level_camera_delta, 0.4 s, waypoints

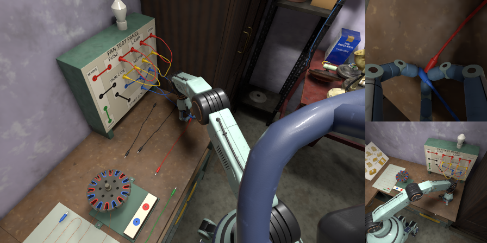R 89 847 724, 33 94 -12, -88 35 31, 15, tips 0 -22 132, 11 5 129, -11 7 132. Base. Camera 852, 4 77 63, 100 -5 0

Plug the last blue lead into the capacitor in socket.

R500503501500500500485t500503499i499500501m503498497 B500500500
